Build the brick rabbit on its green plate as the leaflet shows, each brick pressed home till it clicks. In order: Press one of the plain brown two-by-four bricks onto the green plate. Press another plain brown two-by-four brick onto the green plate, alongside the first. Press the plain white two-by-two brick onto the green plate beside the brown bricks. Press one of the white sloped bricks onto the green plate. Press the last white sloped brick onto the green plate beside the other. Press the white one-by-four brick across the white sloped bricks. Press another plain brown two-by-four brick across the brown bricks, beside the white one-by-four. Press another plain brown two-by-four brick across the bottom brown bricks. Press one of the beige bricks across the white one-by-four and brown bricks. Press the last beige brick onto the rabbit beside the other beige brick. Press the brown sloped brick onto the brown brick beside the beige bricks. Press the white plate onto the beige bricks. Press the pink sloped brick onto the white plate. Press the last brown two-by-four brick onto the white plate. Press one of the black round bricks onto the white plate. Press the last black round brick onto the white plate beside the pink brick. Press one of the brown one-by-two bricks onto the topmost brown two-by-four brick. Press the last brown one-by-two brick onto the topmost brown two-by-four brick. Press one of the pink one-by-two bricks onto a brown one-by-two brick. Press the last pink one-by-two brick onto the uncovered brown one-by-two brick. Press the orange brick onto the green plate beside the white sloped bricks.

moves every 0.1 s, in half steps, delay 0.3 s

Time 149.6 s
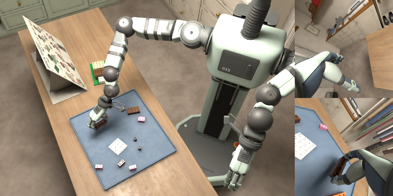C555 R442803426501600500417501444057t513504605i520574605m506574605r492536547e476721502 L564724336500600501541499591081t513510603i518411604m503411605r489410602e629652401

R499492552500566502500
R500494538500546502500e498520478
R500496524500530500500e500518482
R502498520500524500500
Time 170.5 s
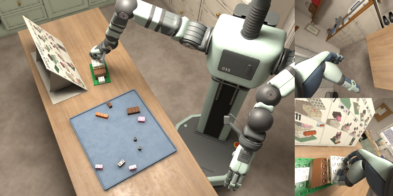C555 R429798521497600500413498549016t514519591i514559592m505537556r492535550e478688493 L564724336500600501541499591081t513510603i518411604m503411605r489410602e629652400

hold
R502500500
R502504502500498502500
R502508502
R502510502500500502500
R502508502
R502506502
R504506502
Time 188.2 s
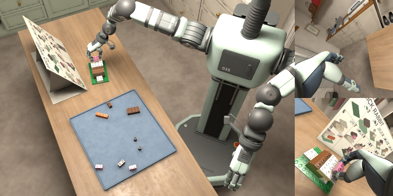C555 R427794524500600500403500476026t513519604i520557605m506558605r491536547e478696502 L564724336500600501541499591081t513510603i518411604m503411605r489410602e629652400

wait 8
R502502504500504502500
R500504506
R502506504
R502506502t503524493
R504506502
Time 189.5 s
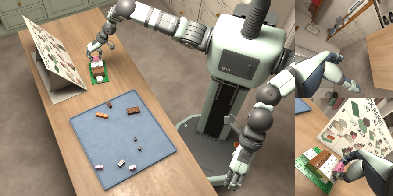C555 R427795524500600500402500478026t513519604i520557605m506558605r491536547e478696502 L564724336500600501541499591081t513510603i518411604m503411605r489410602e629652400

R504508502
R504510502
R506514504
R506518504
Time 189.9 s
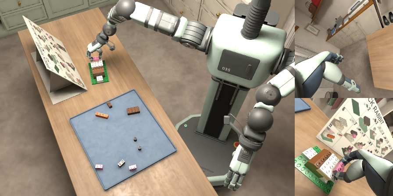C555 R427796525499600500402499478026t513519604i520557605m506557605r491536547e477697502 L564724336500600501541499591081t513510603i518411604m503411605r489410602e629652400

R506522506
R506526506
R508526506500502498500
hold
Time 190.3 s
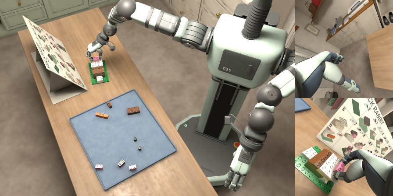C555 R427796525498600500403498478026t513519604i519557605m506557604r491536547e477698503 L565724336500600501541499591081t513510603i518411604m503411605r489410602e628652400

R506526506
hold
hold
R506522506
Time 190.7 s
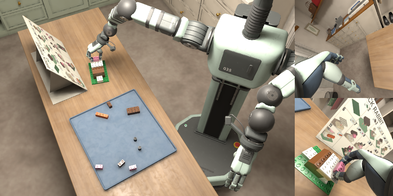C555 R427797525498600500403498478025t513519604i519557605m506557604r491536547e477699503 L565724336500600501541499591081t513510603i518411604m503411605r489410602e628652400

R506518504
R506514504
R504508504
R504504502
R504502502
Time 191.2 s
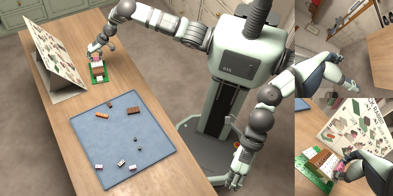C555 R427796525498600500402498478026t513518604i519557605m506557604r491536547e477698503 L565724336500600501541499591081t513510603i518411604m503411605r489410602e628652400

R502502500
R502502500500498500500
R500502500
hold
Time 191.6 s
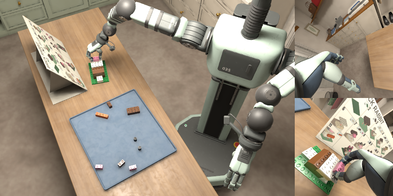C555 R426796525499600500402499478026t514518604i519557605m506557604r491536547e477698502 L564724336500600501541499591081t513510603i518411604m503411605r489410602e628652400

Rt501526492m499489497
R504502502
R506508502
R506512504
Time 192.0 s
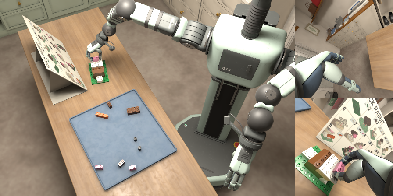C555 R426796525499600500403499477026t514518605i519556605m506557604r491536547e477698502 L564724336500600501541499591081t513510603i518411604m503411605r489410602e628652400

R506516504
R506518506
R508520506
R508522506
R508524506
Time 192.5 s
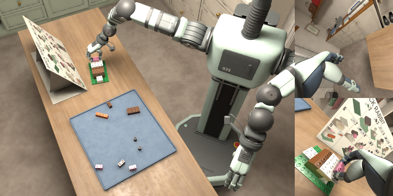C555 R426797524499600500403499477026t513518604i519557605m506557605r491536547e477699503 L565724336500600501541499591081t513510603i518411604m503411605r489410602e629652400

hold
hold
R506510502t501519495i499491498m499491497
R504500500t500507499i500497499m500497499
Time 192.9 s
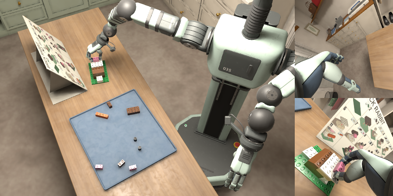C555 R426798525498600500403498477026t513518604i519557605m505557605r491536547e477699503 L565724336500600501541499591081t513510603i518411604m503411605r489410602e628652400

R504500498t500499500i500500499m500499500
Ri500501500m501500500
Rt501500500m500501500
R506496500t501500500i500501501m500501500
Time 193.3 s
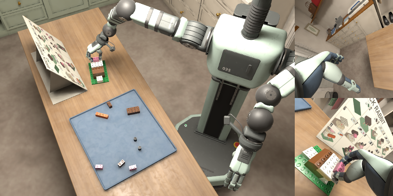C555 R426797524499600500403499477027t513517605i519557605m505557605r491536547e477699503 L564724337501600501541499591081t513510603i518411604m503411605r489410602e628652400

R508486496t500498500i500503500m500503500
R510478490500496500500t500494500i500507500m500508500r500499502
R522480474500480500500t500492500i500510500m500511500r500498505
R534488460498460500500t500490500i500512500m500512500r500498507
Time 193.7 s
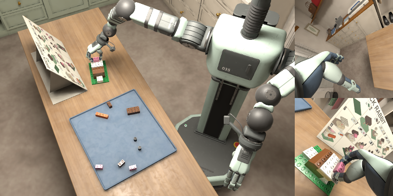C555 R427797524499600500403499477030t513516605i519559605m506559605r491536547e477698502 L564724336500600501541499591081t513510603i518411604m503411605r489410602e629652400

R541494450498444500500t500490500i500512500m500511500
R541498448498434500500t500489500i500512500m500511500r500500504e500510510
R541500446498430500500t500489500i500511500m500511500
R541502446498428500500t500489499i500511500m500512500
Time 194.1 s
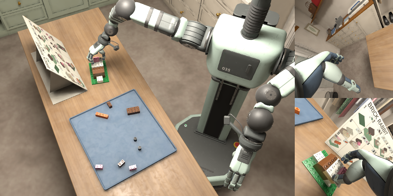C555 R432794518499600499409499459050t513507605i519570605m506571605r491534552e477696500 L564724336500600501541499591081t513510603i518411604m503411605r489410602e629652400

R543502446500428500500
R543502444498430500500
R541502444498430500500
R541504446498430500500
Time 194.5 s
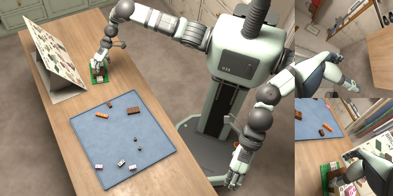C555 R440794506500600499440499420078t513494604i520585605m506585605r491534555e477698501 L564724337500600501541499591081t513510603i518411604m503411605r489410602e629652400

R543504446500430500500e498496490
R543504446500430500500e500488484
R541502446498428500500
R543502446498428500500
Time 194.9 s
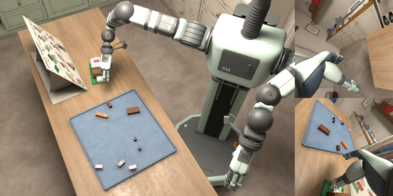C555 R449796495500600499487499401080t513492604i520587605m506587605r491534555e476699499 L564724336500600501541499591081t513510603i518411604m503411605r489410602e629652400

R541502446500430502500
R541504446500430502500
R541504446500430500500
R543504448500430500500
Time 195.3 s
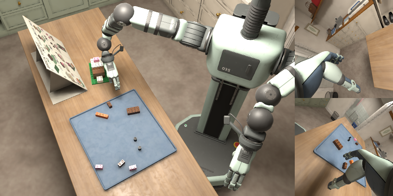C555 R457797483500600499538499408080t513492604i520587605m506587605r491534555e475697493 L564724336500600501541499591081t513510603i518411604m503411605r489410602e629652400

R541504448500430500500
R541506446500430500500
R541506446500430500500
R541508448500430500500
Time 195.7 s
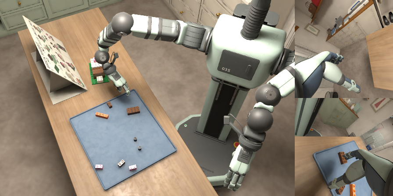C555 R466798472500600499578499438080t513492604i520587605m506587605r491534555e475696478 L564724336501600501541499591081t513510603i518411604m503411605r489410602e629652401

R539510450500434500500
R537512452500438502500
R534514460500448502500
R528516468500458500500
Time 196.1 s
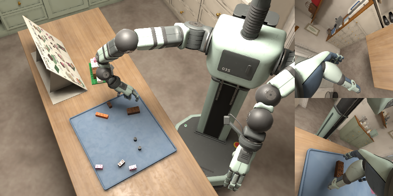C555 R474800460501600500599499485080t513492604i520587605m506587605r491534555e479698456 L564724336501600501541499591081t513510603i518411604m503411605r489410602e629652401

R518518480500474500500e524528460
R510520490
R504514496500498500500
R502504500
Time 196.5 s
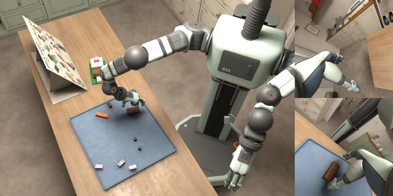C555 R481804452500600500598500520080t513492604i520587605m506587605r491534555e488701438 L565724336500600501541499591081t513510603i518411604m503411605r489410602e629652401

hold
hold
hold
hold
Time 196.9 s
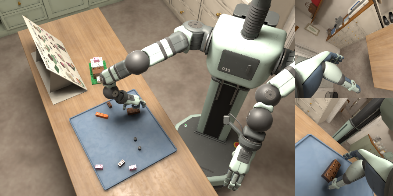C555 R481807451501600500598499522080t513492604i520587605m506587605r491534555e490705435 L564724337501600501541499591081t513510603i518411604m503411605r489410602e629652401

hold
R500506502t500504501i500498500m500498500
R498514502500498502500t500508501i500495500m500495500
R496524504i500495500
R496528502i500495500m500495500
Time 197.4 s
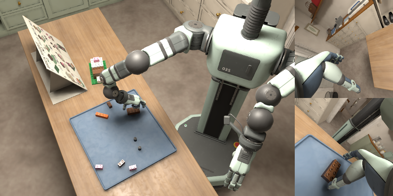C555 R481806451500600500598500522080t513492604i520587605m506587605r491534555e490705435 L564724336500600501541499591081t513510603i518411604m503411605r489410602e629652401

R498526502500498500500t500503500i500495500m500495500
R500516502t499503500i500495500m500495500
R504506502t500503500i500495500m500495500
Rt500503500i500495500m500495500
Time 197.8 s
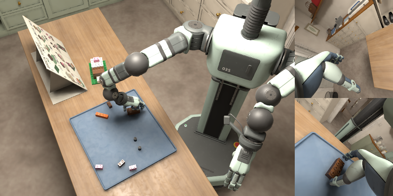C555 R480811451500600500597500523069t513500605i519581605m506583605r491534555e489709436 L564724336500600501541499591081t513510603i518411604m503411605r489410602e629652401

Rt500503500i500494500m500495500
Rt500499500i501500500m500495500
Rt500507500i500497500m500497499
Rt501522499i500490500m499492499r500500498
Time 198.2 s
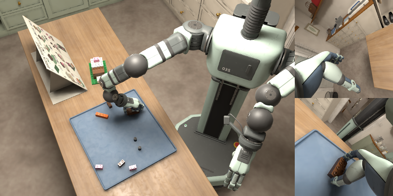C555 R480813451500600500597500524061t513502605i519575605m506576605r491534555e488711436 L564724336500600501541499591081t513510603i518411604m503411605r489410602e629652401

Rt502536495i499483499m499486498
R502484502t502537494i499481499m499483498r500500498
R500470504500506500500t502537493i499479498m500481497r500500498
R492462514500522500500m500481496r500500498
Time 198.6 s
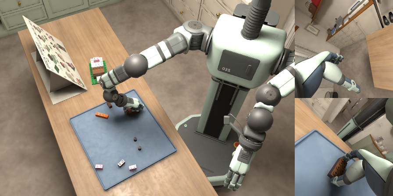C555 R480813451500600500597500524059t513503605i520574605m505575605r491534554e488711436 L564724336500600501541499591081t513510603i518411604m503411605r489410602e629652401

R482464530500542500500t503538492r500500498
R472468542500558500500i498480498r500500498
R469474548500566500500
R467478548500570500500r500501498
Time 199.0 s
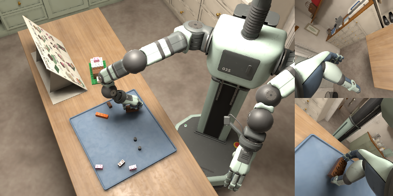C555 R478808453500600500599500514057t512504605i521573605m506574605r491534552e487707438 L565724336500600501541499591081t513510603i518411604m503411605r489410602e629652401

R469480548500570500500
R469480548500570500500
R467482548500570500500r500501498
R467484548500570500500
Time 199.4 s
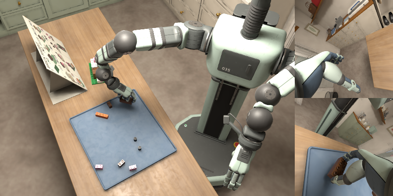C555 R471803463500600500594500466057t512504605i520574605m506574605r491535549e478701457 L564724337501600501541499591081t513510603i518411604m503411605r489410602e629652401

R467486550500570500500
R467486550500570502500
R465486550500570502500
R465484548500570500500
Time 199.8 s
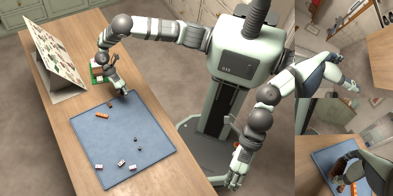C555 R463799473501600500565500424057t512504605i520574605m506574605r491536547e474698477 L564724336500600501541499591081t513510603i518411604m503411605r489410602e629652400

R465484548502570500500
R467486548502572500500
R467486550500572500500
R465486550500570502500e508490526
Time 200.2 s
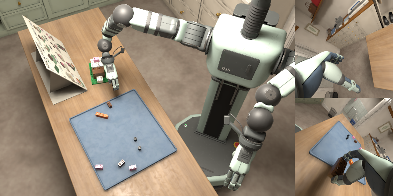C555 R455796483501600500520500402057t512504605i520574605m506574605r491536547e475696490 L564724336500600501541499591081t513510603i518411604m503411605r489410602e629652400

R465486550500570502500e508486520
R465488550502570500500e506488512
R465488550502570500500e506484504
R465490550502570502500
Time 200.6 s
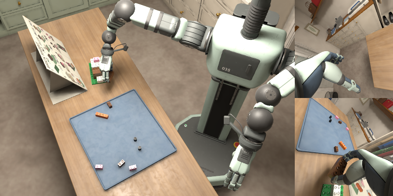C555 R447794493500600500469500405057t513504605i520574605m506574605r491536547e477695496 L564724336500600501541499591081t513510603i518411604m503411605r489410602e629652400

R465490550502570502500
R467492550500568500500
R468494546500564500500
R472498542502554500500
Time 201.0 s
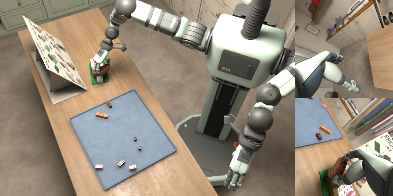C555 R439792504500600500426500433057t512504605i520574605m506574605r491536547e478691498 L564724336500600501541499591081t513510603i518411604m503411605r489410602e629652400

R476502534502542502500
R484510524500526502500
R492518514500512500500
R498514506
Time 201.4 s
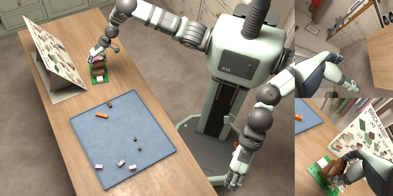C555 R432791513500600500405500470057t512504605i520574605m506574605r491536547e479689496 L564724336500600501541499591081t513510603i518411604m503411605r489410602e629652400

hold
hold
hold
hold
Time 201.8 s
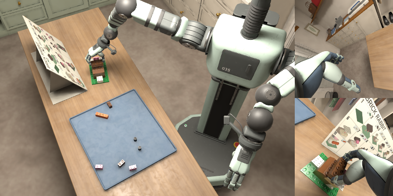C555 R429794516500600500402500478057t513504605i520574605m506574605r491536547e478691497 L564724337501600501541499591081t513510603i518411604m503411605r489410602e629652400

hold
Rt504538492
hold
hold
hold
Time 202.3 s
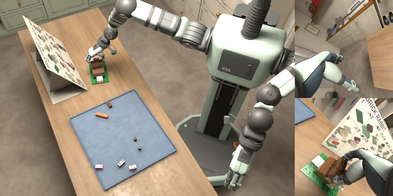C555 R430794515500600500402500478057t513504605i520574605m506574605r491536547e478691497 L564724336500600501541499591081t513510603i518411604m503411605r489410602e629652400

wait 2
R502498504
R500500508498500502500
R498502512
R498502512496500502500
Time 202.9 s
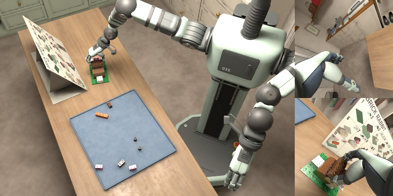C555 R430794515500600500402500478057t514504605i520574605m506574605r491536547e478691497 L564724336500600501541499591081t513510603i518411604m503411605r489410602e629652400

R498502512
R500502510
R502502506e496510496
R504504502e494514494
